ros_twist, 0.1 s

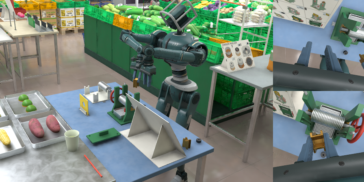R 489 92 1103, 38 20 -90, 48 -88 0, 25. L 554 293 1164, 0 1 -100, -5 -100 -1, 31. Base. Camera 1632 1635 1861, -55 -74 -40, -81 59 3

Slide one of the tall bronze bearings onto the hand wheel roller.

right_twist: {linear: {x: 0.118, y: -0.137, z: 0.041}, angular: {x: 0.00, y: 0.01, z: -0.92}}
right_gripper: {position: 0.000}
left_twist: {linear: {x: 0.000, y: 0.000, z: 0.000}, angular: {x: 0.00, y: 0.00, z: 0.00}}
left_gripper: {position: 0.031}
cmd_vel: {linear: {x: 0.000, y: 0.000}, angular: {z: 0.00}}
